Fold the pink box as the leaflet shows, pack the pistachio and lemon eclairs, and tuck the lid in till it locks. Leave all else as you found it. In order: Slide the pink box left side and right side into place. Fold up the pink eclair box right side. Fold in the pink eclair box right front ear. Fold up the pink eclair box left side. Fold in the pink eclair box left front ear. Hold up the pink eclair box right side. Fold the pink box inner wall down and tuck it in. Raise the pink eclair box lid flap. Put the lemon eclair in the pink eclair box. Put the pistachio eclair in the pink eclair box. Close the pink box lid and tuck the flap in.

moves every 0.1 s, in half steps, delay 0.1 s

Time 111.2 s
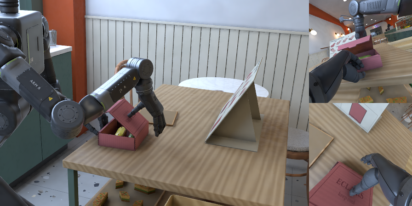C519 R495626571460588526588545486096t515487623i521606624m504606625r487606621l473601604e439602512 L453638580554572456421561501012t515467625i521440626m504440625r488439622l473437610e384631677

hold
Rt500499499
R500500500500500500500
L492490502
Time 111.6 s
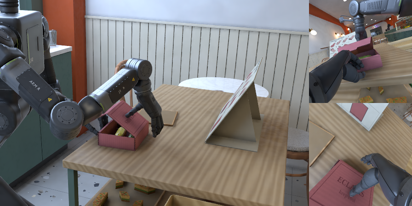C519 R494626571460588526588545486096t515486622i521606624m504606625r487606621l473601604e438602512 L453638580554572456421561501012t515467625i521440626m504439625r488439622l473437610e384631677

Rt499500500 L478476507503500499500m500497502
L474456506512500495500m500498501
Rt499502501 L481438501524500490500m500502500e515504485
Rt500502501 L496428495530502486500m500503499
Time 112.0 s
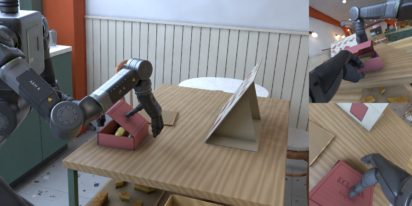C519 R494626571460588526588545486096t515486622i521606624m504606625r487606621l473601604e438602512 L450628581558573464423564507013t515467625i521440626m504438626r488439622l473437610e383631676

L508432493530502486500
Rt500502501 L520450492521500491500m500501499
L532470490512500495500
Rt500503501 L537492490
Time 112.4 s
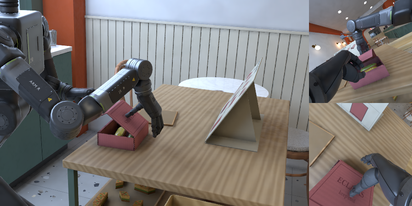C519 R494626571459588526588545486096t515486622i521606624m504606625r487606621l473601604e438602512 L453620580561574472427567516011t515467625i521440626m504441625r488439622l473437610e390632669

L533506493
Rt500504501 L525512495m500496502
L522516496i500498500m500495502r500499500e512498502
R497502501 L515520497e509498505
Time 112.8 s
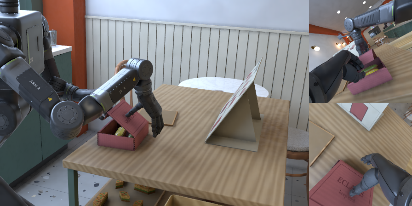C519 R494626571459587526588545487096t515487623i521606624m504606625r487606621l473601604e438602512 L458622579561574473427567516011t515467625i521441625m504441625r488439622l473437610e393632669

R496504500499502497500 L510518498e504498505
R491508500498504495500t499502501 L505516498e498498504
R487512500498506495500 L500514500e495500504
R484512500498504495500 L497512501e495500504
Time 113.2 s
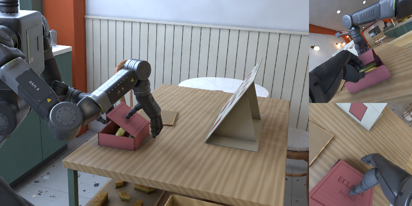C519 R493627571462588527589543484096t515490624i521606624m504606625r487606621l473601604e437603511 L460626578561574473427567516011t515467625i521440625m504442624r488439622l473437610e394631669

R483514502498504492500 L495510502m499495502
R482514504498502492500t499499499 L494508503
R481514506498502492500 L492506502m499493502
R486512506498500492500t499497499 L494502503m500492503
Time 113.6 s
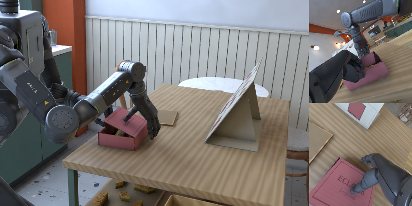C519 R491629571466590526590539482096t515491624i521606624m504606625r487606621l473601604e435605510 L458628579561574473427566516010t515467625i521440625m504444624r488439622l473437610e392631670

Rt499496499 L497500501m500491503
R495506502 Lm500490503
Lm500490503
Lm500490503
Rt500497499 Lm500489503
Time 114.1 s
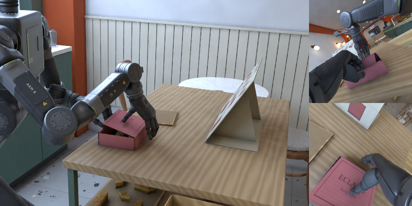C519 R490629571468591526591538482096t515490623i521606624m504606625r487606621l473602604e434606509 L457629579561574473427566516012t515467625i521440625m504441625r488439622l473437610e391631670

hold
Lm500488503
hold
Rt500498499 L504496500
Lm500488503
R495504504497500496500 L496496503
R496502507498502492500t500500499 L481494506m499490503
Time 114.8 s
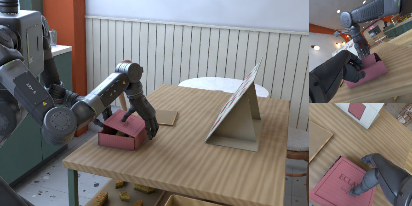C519 R490629571468591525591537481096t515489622i521606624m504606625r487606621l473602604e434606509 L457628579562574473427567516014t515467625i521440625m504435626r488439622l473437610e391631671

R496502507497502489500t500502500 L471504512494502503500
R498498508496502486500t500504501 L469522515482502508500m500502500
R498496508496502486500t501504501 L478536516470504514500m500508498
R498496508496504486500 L490544515466504516500m500508498e479488543
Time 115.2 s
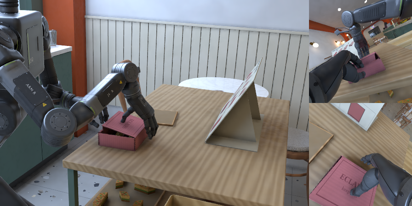C519 R490629572475594524593530480096t514490622i521606624m504606625r487606621l473602603e433607509 L452632581558573464424564510015t515467625i521440625m504434627r488439622l473437610e385631676

R496496507498504487500e497500494 L504538509473504513500m500505498
R494498508497502489500 L515524501
R487500507498502490500 L518508496
R480502508499502493500t502501501 Lm500501500
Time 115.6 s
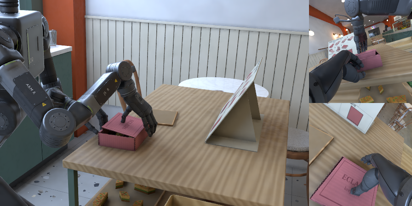C519 R488629574483596523595522477096t515492623i521606624m504606625r487606621l472602603e432607508 L454637581553572454421561504013t515467625i521440625m504439625r488439622l473437610e385629679

R473502508498502495500
R472502510497500494500t501500500
R475506509498500492500 L500500500
R478508507498502492500
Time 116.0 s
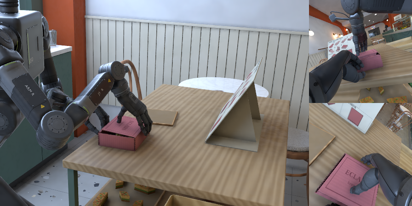C519 R484630575488597522596517476096t517493623i521606624m504606625r487606621l472603603e430609508 L454637581553572454421561504012t515467625i521440625m504440625r488439622l473437610e385629679

R481510506498502492500
R483510507498502492500
R484510505498500495500
R488508505499500497500t499500500 Lm500498501
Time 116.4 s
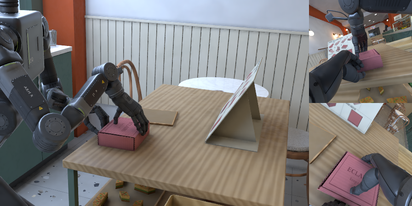C519 R482630576492597521596513475096t517491623i521609623m504608625r487607621l472603603e428611507 L454637581553572454421561504011t515467625i521440625m504442624r488439622l473437610e385630679

Ri500496501
Rr501499501 Lm500496501
Ri500495502m501497501
Rt498501500i500495502 Lm501495502
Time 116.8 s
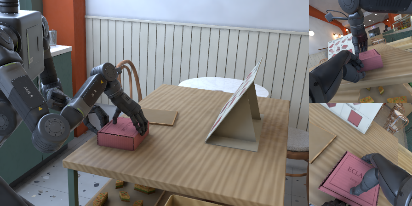C519 R481631576492597521596513475096t517491623i521608623m504608625r488608621l472603603e428611507 L454637581553572455421561504011t515467625i521440625m504442624r488439622l473437610e385630679

Ri500494502 Lm501494502
Rm500496500
Ri500493502 L503498499m500494502
Rr500498501 Lm500493503
Rt498502500i499493502m500496501
Lm499492503
Ri499491502m500495501
Ri499490503r499498500 Lm499492502
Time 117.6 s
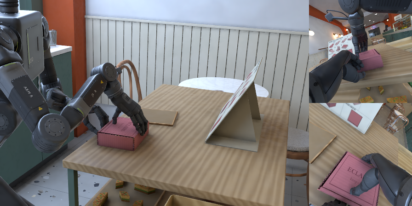C519 R482631576492598521596513475096t516490622i521606624m504607625r487606622l472603603e428611507 L453638581553572454421561504012t515467625i521440625m504442625r488439622l473437610e385630679

Ri499488503
Rt497502501i499486504m500495501 Lm500491502
Ri500485504
hold
Rr501500500 Lm499490503
hold
Rr500501500 Lm499489503
Lm499489504
Ri499487503
Rt497503500 Lm500489504
Rt497504501 Lm500489503
Rt497503500m500497501
hold
